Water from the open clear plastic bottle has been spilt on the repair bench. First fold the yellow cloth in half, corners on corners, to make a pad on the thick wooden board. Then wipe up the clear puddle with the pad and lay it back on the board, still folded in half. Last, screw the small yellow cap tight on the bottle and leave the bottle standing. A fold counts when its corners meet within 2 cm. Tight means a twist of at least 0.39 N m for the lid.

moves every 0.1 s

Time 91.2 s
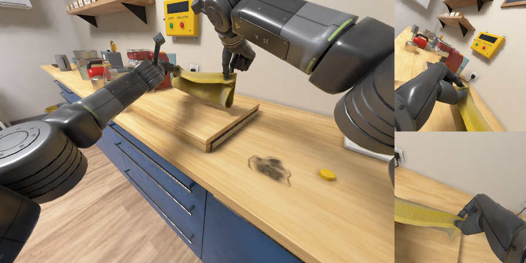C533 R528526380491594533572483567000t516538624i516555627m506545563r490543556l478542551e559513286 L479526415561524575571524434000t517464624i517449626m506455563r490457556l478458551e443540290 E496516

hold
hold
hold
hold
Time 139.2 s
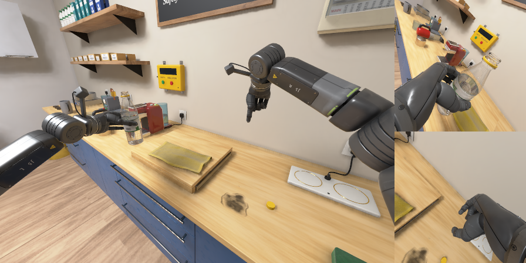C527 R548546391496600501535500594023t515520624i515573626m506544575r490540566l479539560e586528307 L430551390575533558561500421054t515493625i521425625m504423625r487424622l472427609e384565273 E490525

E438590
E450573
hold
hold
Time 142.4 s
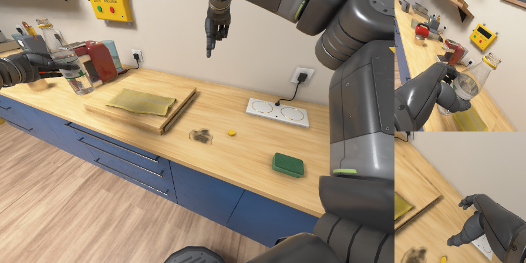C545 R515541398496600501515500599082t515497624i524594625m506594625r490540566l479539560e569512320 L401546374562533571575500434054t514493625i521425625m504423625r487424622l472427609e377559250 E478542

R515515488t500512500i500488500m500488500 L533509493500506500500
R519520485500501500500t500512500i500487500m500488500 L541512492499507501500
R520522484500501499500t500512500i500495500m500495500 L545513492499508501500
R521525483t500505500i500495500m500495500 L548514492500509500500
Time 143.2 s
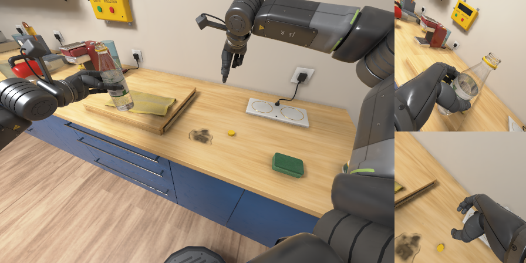C545 R530560386498600501518500598041t515520624i523576625m506576624r490540565l479539559e590519315 L437559367576535555558500419054t514493625i521425625m504423625r487424622l472427609e380566253 E478542

R520523483500501499500i500501500r500499500l501500500 L547514491500509501500
R520524483499502499500m500504501r500500501l500500501 L546515491500509500500
R520524483 L546515492500509500500t503468495i499516497m501510498e511508513
R519524484500501499500 L546515492499509500500e512508514
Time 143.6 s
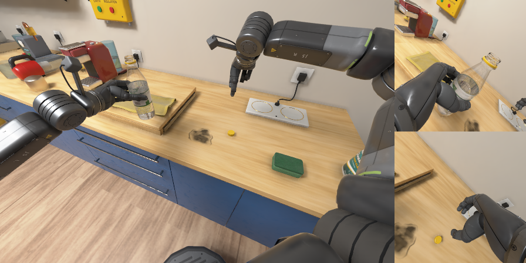C545 R537569380498600500520500598049t515515624i523579625m506579625r490540566l479539560e600524311 L454565364582535546549500413054t514493625i521425625m504423625r487424622l472427609e384571258 E478542

R518524484500501499500 L545514492499508501500e514509515
R515526485 L542515494500507501500e516511515
R510526486500501499500 L539516497500507500500e516510514
R505529488 L534518500500506500500e517510514
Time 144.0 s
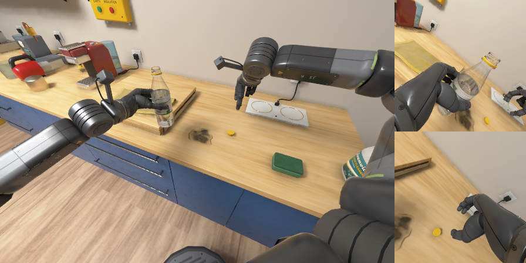C545 R544582374500600501522500598049t515515624i523579625m506579625r490540566l478539560e606530308 L474573362586536535538500407054t515493625i520425625m504423626r487424622l472427609e390575264 E478542

R500530490500501500500e503517503 L531518502500505500500
R498531492e502517504 L529518503500505500500
R497531492500501500500 L528519504500505500500
R497527493 L524519504500504500500
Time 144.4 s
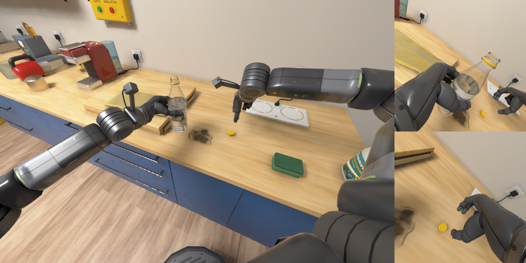C545 R543595371500600500523500597049t515515624i523579625m506579625r490540566l478539560e607536309 L486582364589536529531500405054t515493625i520425625m504423626r487424622l472427609e397580269 E478542

R497524493 L519521502500503501500
R497519495 L512520501
R498513496 L506520500500501500500
R499509498 L502518499
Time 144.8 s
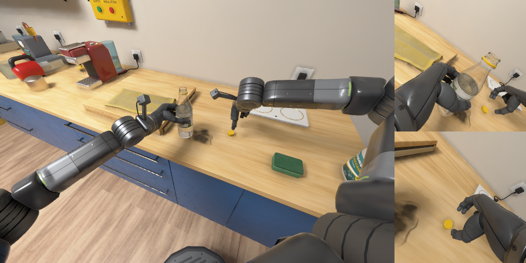C545 R542602370500600500523500597049t515515624i523579625m506579625r490540566l478539560e607538310 L491590365589537527529500404054t515493625i520425625m504423626r487424622l472427609e402584271 E478542

R500507498 L500515498
R500505499e501508501 L499510498
R499503499e501508501 L499506498
R500502499e500506501 L500503498
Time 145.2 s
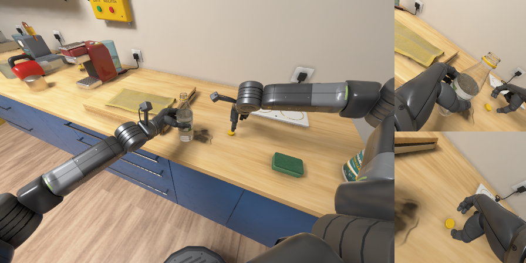C545 R542605370500600500523500597049t515515624i523579625m506579625r490540566l478539560e607541311 L491595365589537527529500404054t515493625i520425625m504423626r487424622l472427609e403587270 E478542

L500501499t501468495r501506499
R500499498 L499499499
R499499498
hold
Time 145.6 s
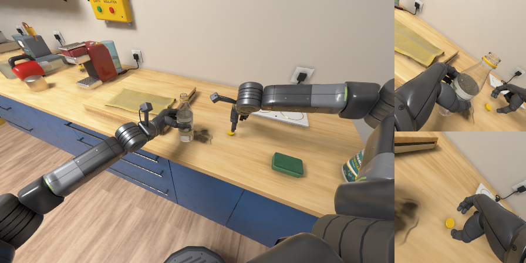C545 R542606370500600500523500597049t515515624i523579625m506579625r490540566l478539560e607541311 L491596365589537527529500404054t515493625i520425625m504423626r487424622l472427609e403588270 E478542

hold
hold
hold
R499498499
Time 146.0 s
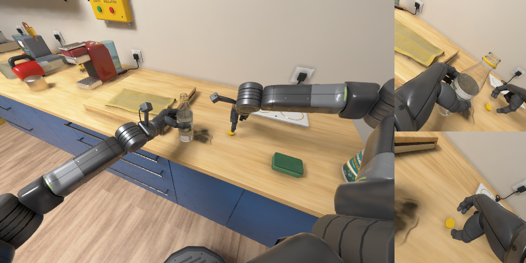C545 R542606370500600500523500597049t515515624i523579625m506579625r490540566l478539560e607541311 L491596365589537527529500404054t515493625i520425625m504423626r487424622l472427609e403588270 E478542

R498498499
hold
hold
hold
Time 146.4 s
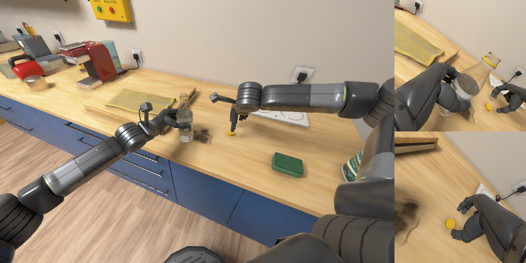C545 R542606370500600500523500597049t515515624i523579625m506579625r490540566l478539560e607541311 L491596365589537527529500404054t515493625i520425625m504423626r487424622l472427609e403588270 E478542

R500506498500501500500
R500514497
R499520497
R499520497
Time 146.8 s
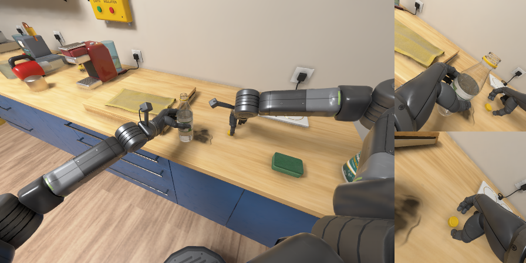C545 R542612370500600500524500597049t515515624i523579625m506579625r490540566l478539560e606543312 L491596365589537527529500404054t515493625i520425625m504423626r487424622l472427609e403588270 E478542

R499516498
R500509499
R499503499
R499500498
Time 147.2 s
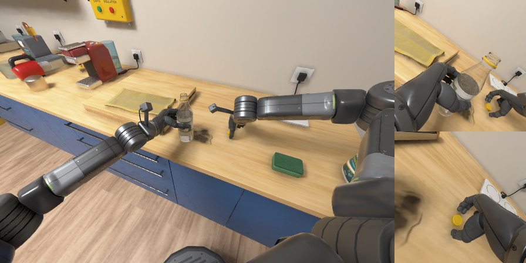C545 R542616370500600500524500597049t515515624i523579625m506579625r490540566l478539560e605544313 L491596365589537527529500404054t515493625i520425625m504423626r487424622l472427609e403588270 E478542

hold
Lt500468495m500509498
hold
Rt500507500i500495500m500495500
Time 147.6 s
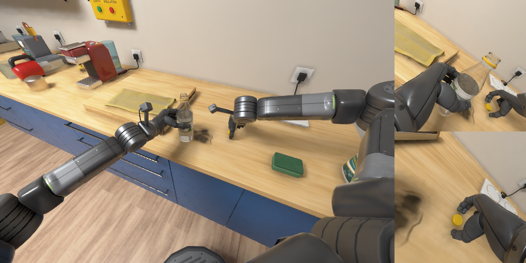C545 R542616369500600500524500597049t515515624i523579625m506579625r490540566l478539560e605544313 L491596365589537527529500404054t515493625i520425625m504423626r487424622l472427609e403588270 E478542

Rt500512500i500489500m500489500
Ri500489500m500488500
Rt501504499i500499500m500498499
Rt501500500i500499500m500499500
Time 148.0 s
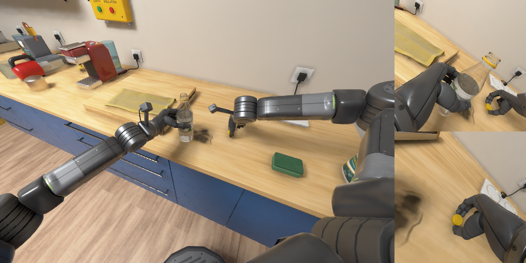C545 R542616369500600500524500597030t515525624i523570625m506570625r490540566l478539560e605544313 L491596365589537527529500404054t515493625i520425625m504423625r487424622l472427609e403588270 E478542

Rt500501500m500499500
Rt500505499i500495499m500495499r500500499l501500499
Rt500501500i500499500m500499500r499500500l501500500
Rt500502500
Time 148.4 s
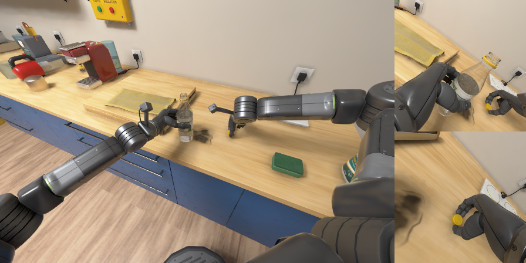C545 R542616369500600500524500597028t515526624i524569625m506568625r490540566l479539559e605544313 L491596365589537527529500404054t515493625i520425625m504423625r487424622l472427609e403588270 E478542

Rt500506499i500498500m500498500r500500499l500500499 Lt499468495i500516496
Rt501511498i499496499m500495499r500500497l500500497
Ri499495499m500495498
Rt501510498i499494499m500494498r500500497l501501497
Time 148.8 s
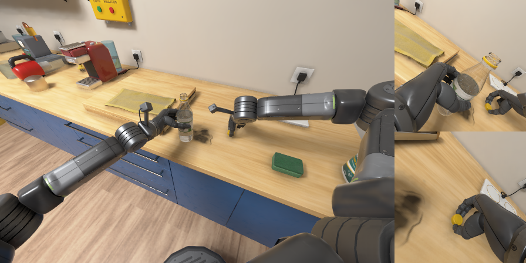C545 R542616369500600500524500597025t515528624i523568625m506568625r490540563l479539557e605544313 L491596365589537527529500404054t514493625i521425625m504423625r487424622l472427609e403588270 E478542

Rr500500497
Rl501501498
Rr500500497l500500498
Ri500495499m500495499l500500498
